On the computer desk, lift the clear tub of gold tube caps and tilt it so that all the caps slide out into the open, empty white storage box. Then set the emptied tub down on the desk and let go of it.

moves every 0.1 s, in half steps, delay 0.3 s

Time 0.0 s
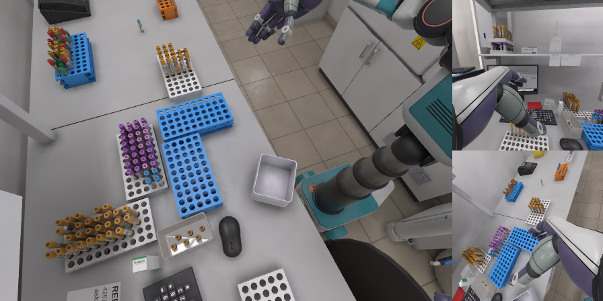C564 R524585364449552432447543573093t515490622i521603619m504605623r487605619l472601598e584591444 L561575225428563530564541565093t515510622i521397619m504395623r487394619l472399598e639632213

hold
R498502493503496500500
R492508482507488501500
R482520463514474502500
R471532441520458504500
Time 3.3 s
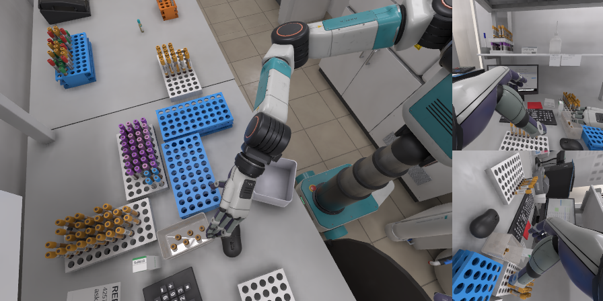C564 R495633273431572492514503401093t515490622i521603619m504605623r487605619l472602598e545603378 L561575225428563530564541565093t515510622i521397619m504395623r487394619l472399598e639632213

R500502494505490510500
hold
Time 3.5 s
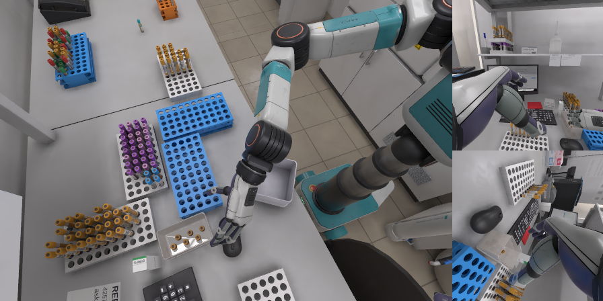C564 R494634270424564489525513404093t515490622i521603619m504605623r487605619l472602598e545602376 L561575225429563530564541565093t515510622i521397619m504395623r487394619l472399598e639632213

hold
hold
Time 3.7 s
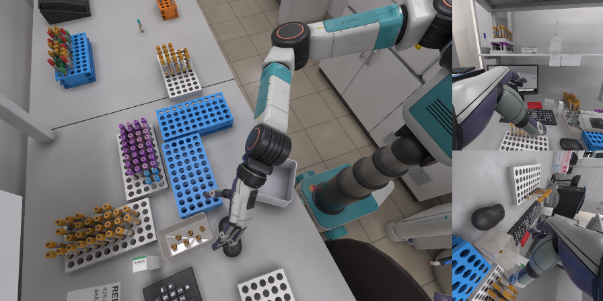C564 R494634268422561486530517406093t515490622i521603619m504605623r487605619l472602598e544602375 L561575225429563530564541565093t515510622i521397619m504395623r487394619l472399598e639632213

hold
hold
R502498501
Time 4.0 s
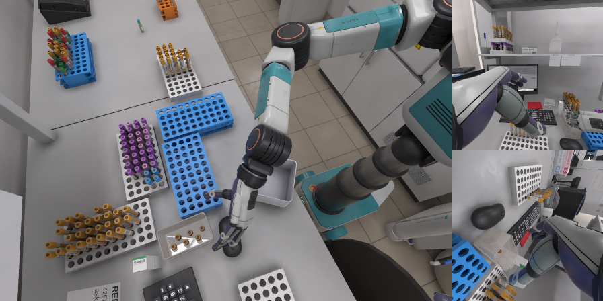C564 R494634268421560486530517406093t515490622i521603619m504605623r487605619l472602598e544602375 L561575225429563530564541565093t515510622i521397619m504395623r487394619l472399598e639632213

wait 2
R500502500
R494512498
R487526494
R478542492501498498500
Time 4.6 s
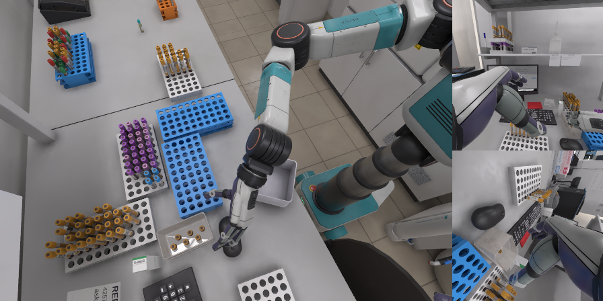C564 R494634268421560486530517406093t515490622i521603619m504605623r487605619l472602598e544602375 L561575225429563530564541565093t515510622i521397619m504395623r487394619l472399598e639632213

R472552489
R471556488500498500500
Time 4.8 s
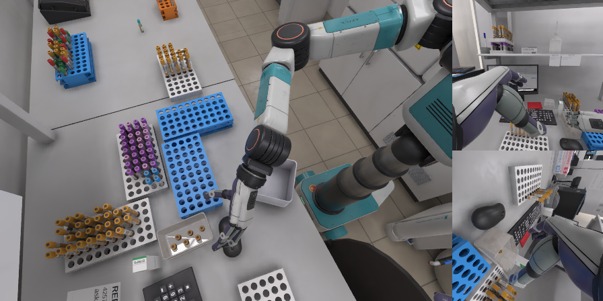C564 R494635268421560486530517406093t515490622i521603619m504605623r487605619l472602598e544602375 L561575225429563530564541565093t515510622i521397619m504395623r487394619l472399598e639632213

R474554491
R478546492
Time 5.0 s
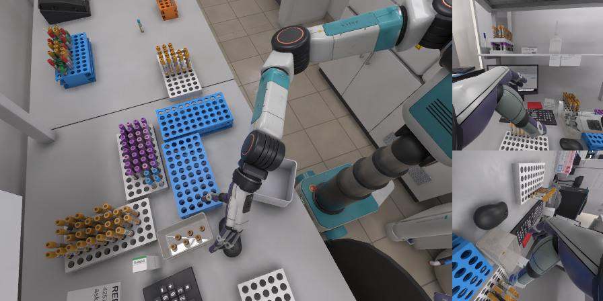C564 R491640267422560486531518407093t515490622i521603619m504605623r487605619l472602598e545604373 L561575225429563530564541565093t515510622i521397619m504395623r487394619l472399598e639632213

R482536493
R490526497
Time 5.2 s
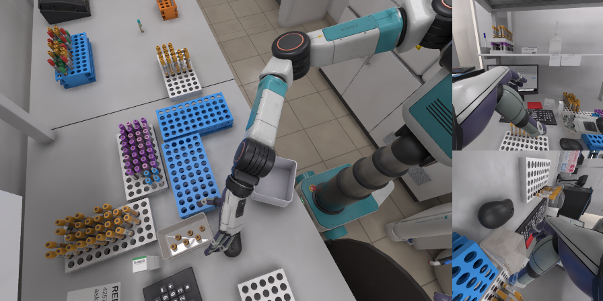C564 R488647266422561485531518407093t515490622i521603619m504605623r487605619l472602598e545606370 L561575225429563530564541565093t515510622i521397619m504395623r487394619l472399598e639632213

R496514499
R498504499
